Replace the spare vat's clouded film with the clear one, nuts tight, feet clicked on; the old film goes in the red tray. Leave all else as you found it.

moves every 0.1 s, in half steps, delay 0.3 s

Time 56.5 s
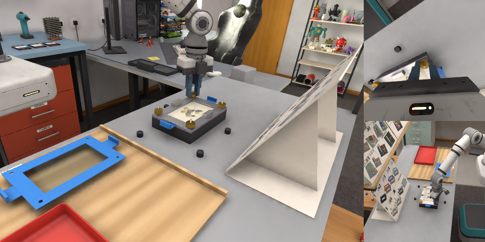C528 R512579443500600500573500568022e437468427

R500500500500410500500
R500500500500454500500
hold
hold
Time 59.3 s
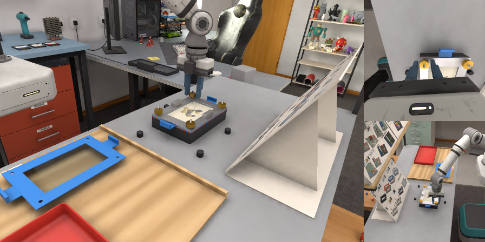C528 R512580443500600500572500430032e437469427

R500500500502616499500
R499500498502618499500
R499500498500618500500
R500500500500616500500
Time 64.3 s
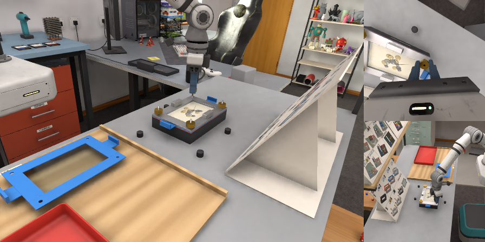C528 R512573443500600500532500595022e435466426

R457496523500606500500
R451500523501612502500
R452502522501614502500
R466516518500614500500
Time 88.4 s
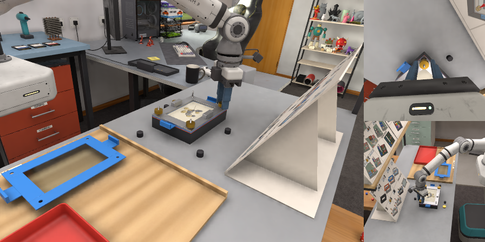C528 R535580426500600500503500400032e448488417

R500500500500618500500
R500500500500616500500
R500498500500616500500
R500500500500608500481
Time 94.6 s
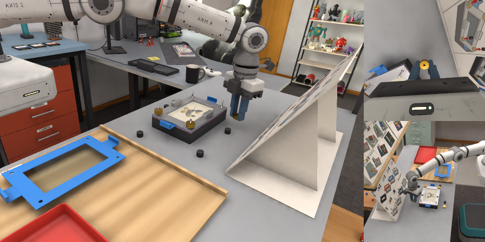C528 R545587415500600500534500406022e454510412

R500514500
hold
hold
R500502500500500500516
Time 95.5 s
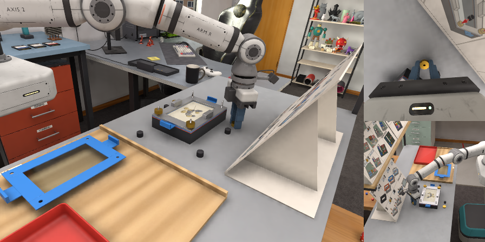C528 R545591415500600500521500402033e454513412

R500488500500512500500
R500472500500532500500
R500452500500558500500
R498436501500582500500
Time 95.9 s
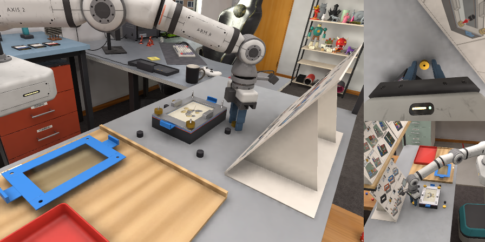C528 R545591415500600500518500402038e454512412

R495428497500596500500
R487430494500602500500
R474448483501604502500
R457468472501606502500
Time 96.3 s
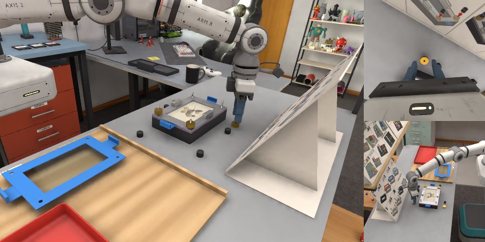C528 R545580415500600500473500404038e453504412

R443486462500606500500
R433494457500606500500
R431498455500606500500
R431498455500604500500
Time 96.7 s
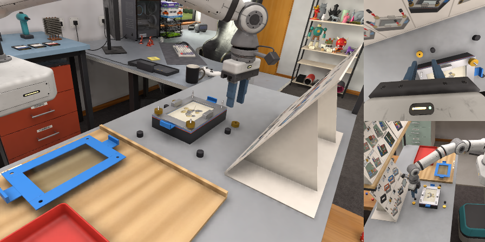C528 R539571411500600500414500449038e448485409

R431498455501604502500
R431498455501606502500
R436500458500598500500
R444500464498584501500
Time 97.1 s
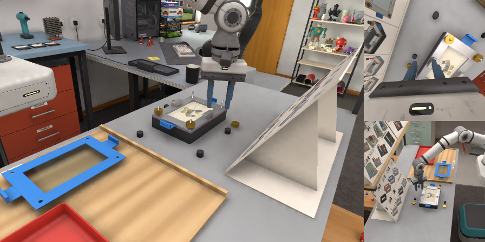C528 R524571401501600500403501524038e439469404

R460502473499564503500
R476510485501540502500
R487514494500518500500
R495508497500506500500
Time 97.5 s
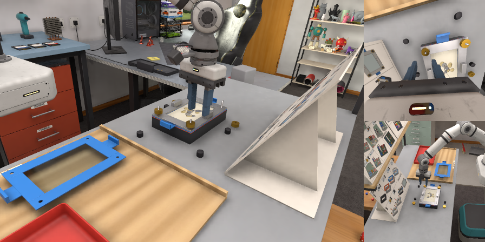C528 R511571393500600500439500579038e433460400

hold
hold
hold
hold
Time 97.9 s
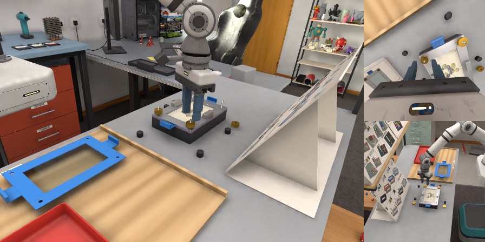C528 R509573392500600500450500586038e433460400

R500516500
R500534500
R500538500
R500530500
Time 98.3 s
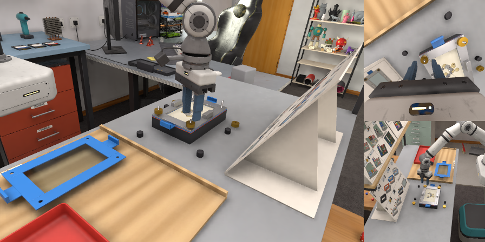C528 R509574392500600500450500586038e434461400

R500514500
hold
R498500501
R498500501500500500475
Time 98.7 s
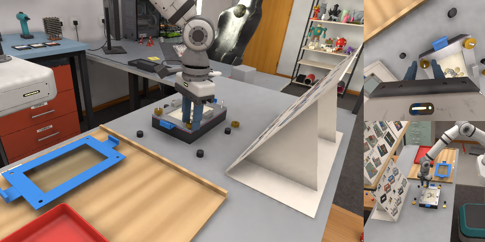C528 R509580392500600500450500586038e436464399

hold
hold
hold
hold
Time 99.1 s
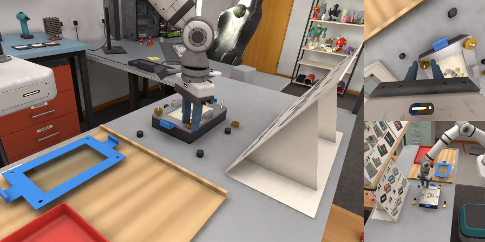C528 R509580392500600500450500586026e436464399

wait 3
R499500498500454500500
R499500498500408500500
R499500498500386500500
R499500498500384500500
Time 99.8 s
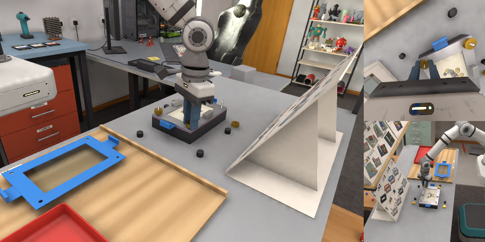C528 R509580392500600500447500585022e436464399

R499500498500386500500
R499500498500386500500
R499500498500384500500
R500500500500384500500
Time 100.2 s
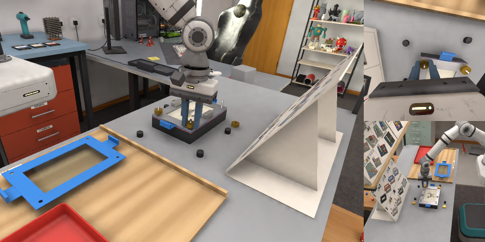C528 R509580392500600500402500519022e436464399

R500500500500386500500
R500500500500386500500
R500500500500384500500
R500500500502384499500
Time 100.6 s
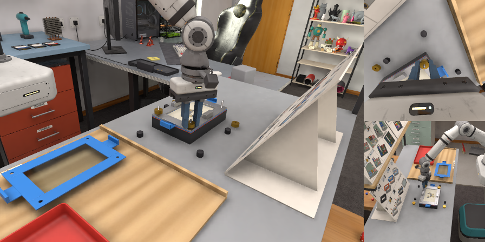C528 R509580392500600500420500440022e436464399

R500500500502386499500
R500500500500386500500
R499500498500386500500
R499500498500386500500
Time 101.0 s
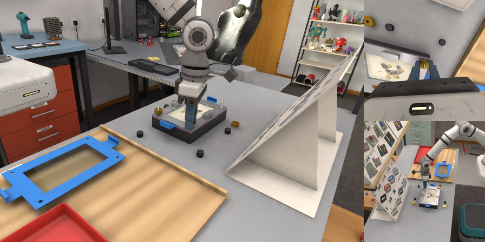C528 R509580392500600500492500400022e436464399

R499500498500386500500
R499500498500384500500
R499500498500384500500
R499500498500386500500
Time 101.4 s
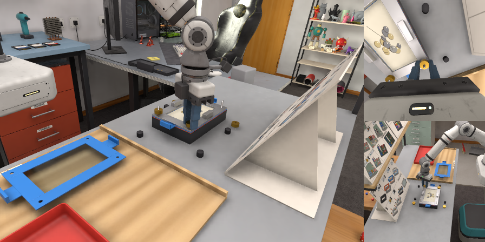C528 R509580392500600500568500427022e436464399

R499500498500386500500
R499500498500386500500
R499500498500386500500
R499500498500384500500
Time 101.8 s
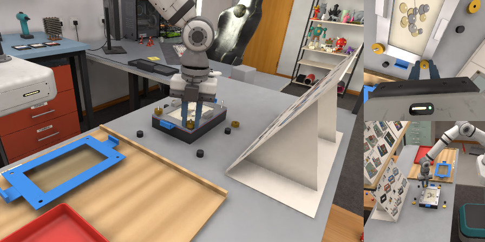C528 R509580392500600500599500512022e436464399

R499500498500384500500
R499500498500394500500
R499500498500432500500
hold
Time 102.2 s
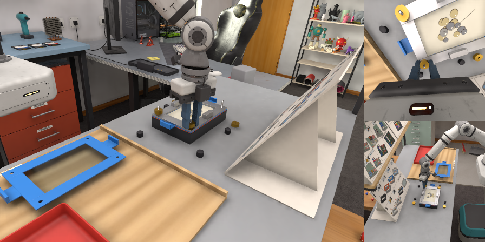C528 R509580392500600500565500576022e436464399

R499500498500496500500
hold
R499500498500500500510
hold
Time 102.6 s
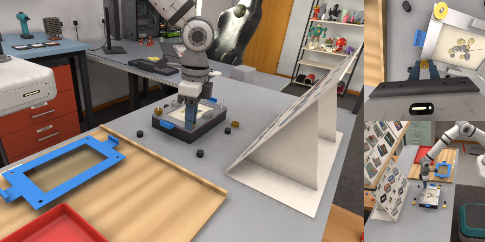C528 R509580392500600500529500596022e436464399

R500500500
R501500502500502500500
R500500500500510500500
R500498500500548500500
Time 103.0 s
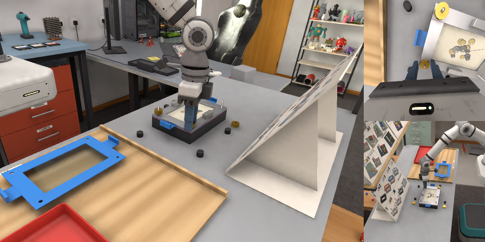C528 R509580392500600500529500596032e436464399

R500498500500590500500
R500500500500612500500
R500500500500616500500
R500500500500618500500
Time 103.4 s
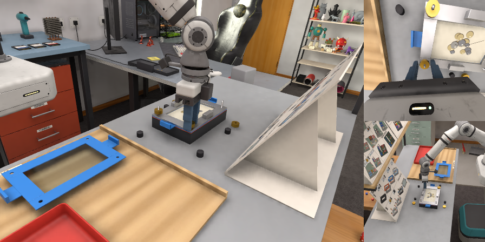C528 R509580392500600500559500580032e436464399

R498498501500618500500
R498500501500616500500
R500500500500616500500
R500500500500616500500
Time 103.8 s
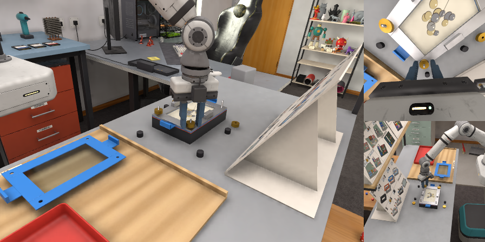C528 R509580392500600500600500508032e436464399

R500498500500618500500
R500498500500618500500
R500500500501616502500
R500500500501616502500
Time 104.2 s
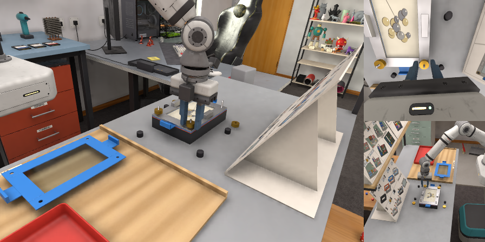C528 R509580392500600500571500430032e436464399

R500500500500618500500
R498500501500618500500
R498500501500616500500
R500500500500616500500
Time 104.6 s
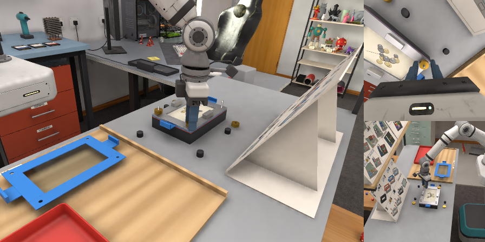C528 R509580392500600500493500400032e436464399

R500498500500616500500
R500498500500616500500
R500500500500618500500
R500500500500618500500
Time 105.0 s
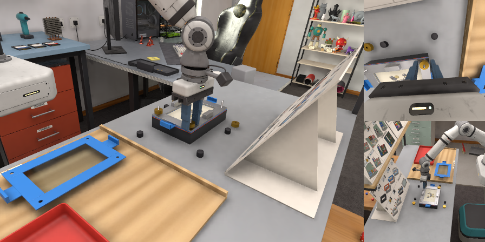C528 R509580392500600500421500439032e436464399

R500500500500608500481
R500500500500568500500
R500500500500526500500
hold
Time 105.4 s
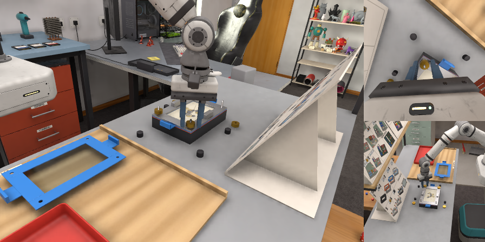C528 R509580392500600500403500525032e436464399

hold
R500498500
R500498500500492500500
R500498500500452500500
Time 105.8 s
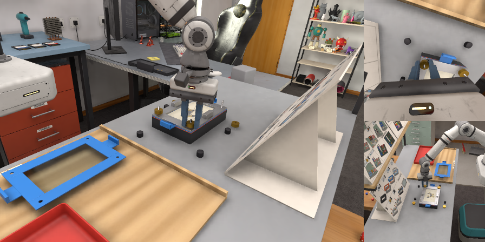C528 R509580392500600500404500530022e436464399

R500498500499410498500
R500498500499388498500
R500498500500384500500
R500498500500384500500
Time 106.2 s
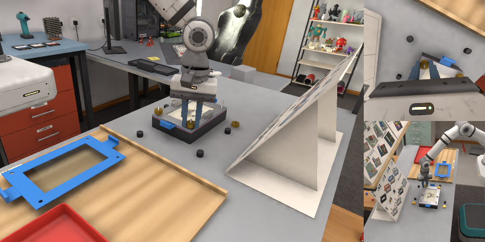C528 R509580392500600500401500486022e436464399

R498498501500384500500
R498498501500382500500
R498498501500382500500
R498498501500382500500
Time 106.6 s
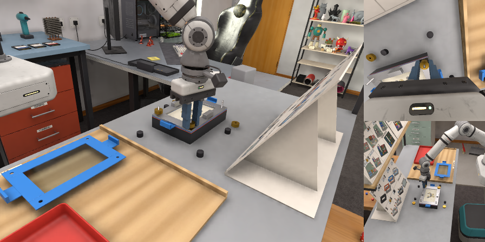C528 R509580392500600500437500423022e436464399

R497498499500384500500
R497498499500384500500
R497498499500384500500
R497498499500382500500
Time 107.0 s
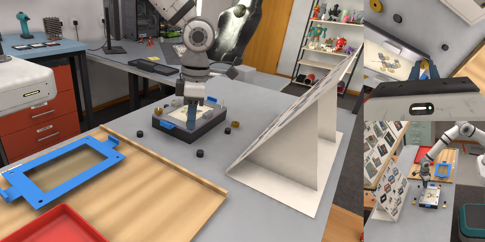C528 R509580392500600500528500404022e436464399

R497498499500382500500
R499498498500382500500
R499498498500384500500
R499498498500384500500
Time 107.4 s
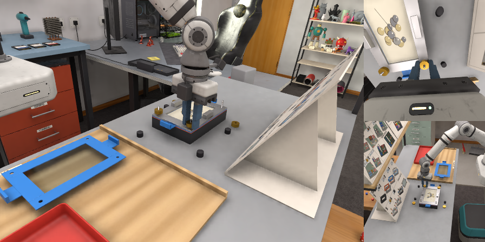C528 R509580392500600500591500458022e436464400

R499498498500384500500
R499498498500382500500
R499498498500382500500
R499498498500384500500
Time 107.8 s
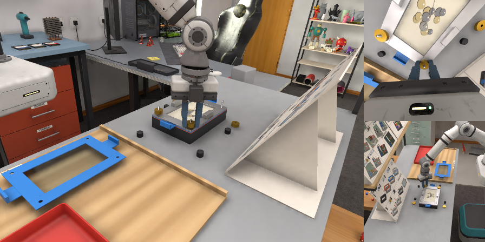C528 R509580392500600500595500531022e436464400

R499498498500392500500
R499498498500430500500
hold
R499498498500496500500
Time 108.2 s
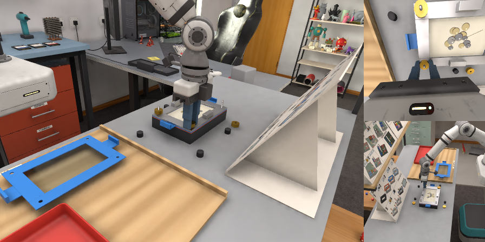C528 R509580392500600500534500594022e436464399

hold
hold
R499498498500500500510
hold
hold
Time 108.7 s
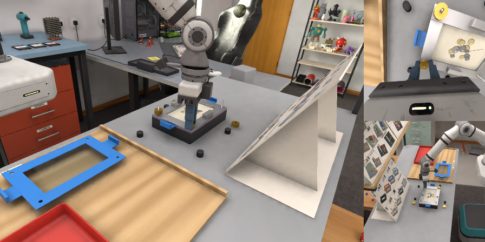C528 R509580392500600500529500596022e436464399

R500500500500502500500
R501500502500510500500
R500500500500548500500
R500500500500590500500
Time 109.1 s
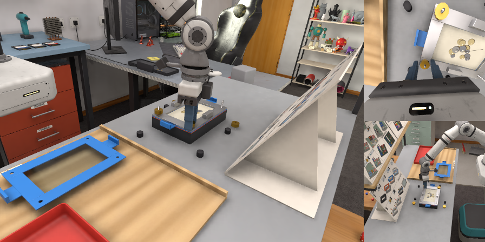C528 R509580392500600500529500596032e436464399

R500500500500612500500
R500500500500616500500
R498498501500618500500
R498498501500618500500
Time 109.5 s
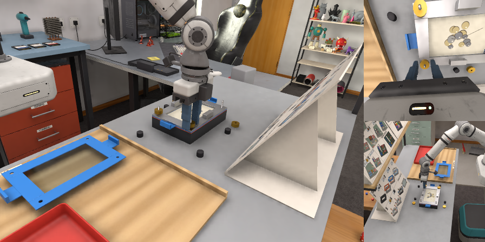C528 R509580392500600500575500566032e436464399

R500500500500616500500
R500500500500616500500
R500500500500618500500
R500498500500618500500
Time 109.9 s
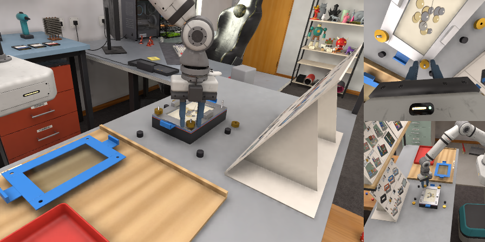C528 R509580392500600500599500487032e436464399

R500500500500616500500
R500500500500616500500
R498500501500616500500
R500498500500618500500
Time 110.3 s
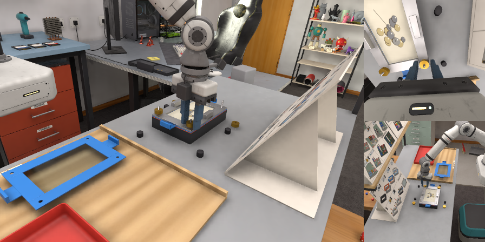C528 R509580392500600500555500416032e436464399

R500498500502618499500
R500500500502616499500
R500500500500616500500
R500500500500616500500
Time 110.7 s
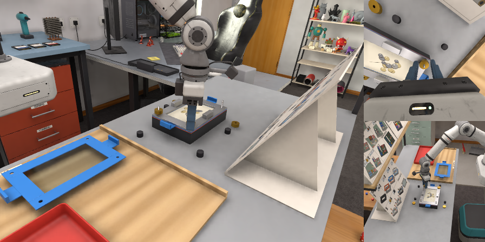C528 R509580392500600500472500404032e436464399

R500500500500618500500
R498500501500618500500
R498500501500616500500
R500498500500608500481
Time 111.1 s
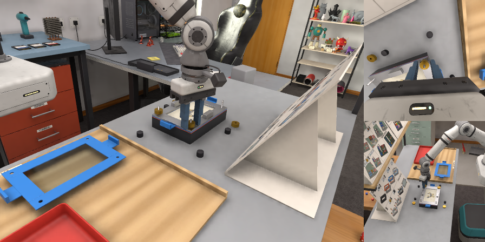C528 R509580392500600500405500468032e436464399

R500498500500570500500
hold
R500500500500504500500
R500500500
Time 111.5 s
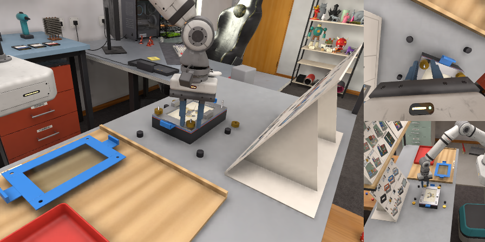C528 R509580392500600500404500528032e436464399

hold
R500500500500492500500
R500500500500452500500
R500500500500410500500
